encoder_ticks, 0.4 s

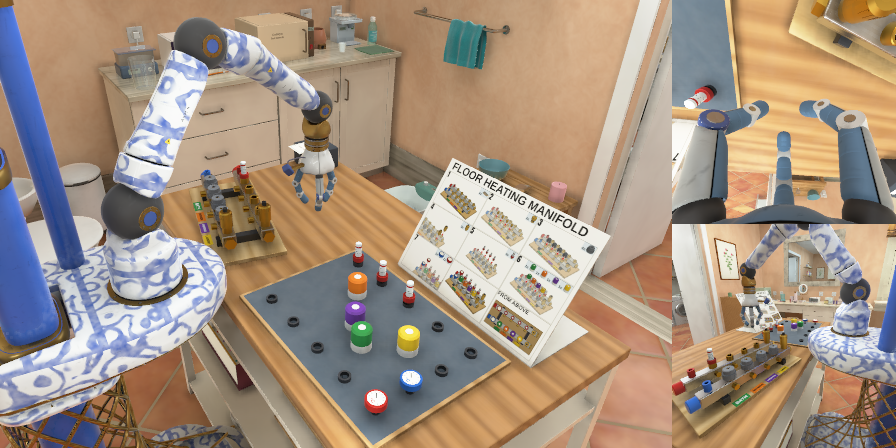R joints -20 30 -12 100 9 51 -65, 522 94 136, 0 2 -100, 36 93 2, 41, tips 0 -29 147, 25 15 147, -25 14 146. Torso joints 592. Base. Camera -97 -944 801, 47 71 -52, 84 -54 1
1821,2393,1912,3185,2155,2624,1306,41,0,-29,147,25,15,147,-25,14,146,592,0,0,2048

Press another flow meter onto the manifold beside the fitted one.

1919,2428,1860,3160,2197,2624,1268,41,0,-28,146,25,15,146,-25,14,146,592,0,0,2048
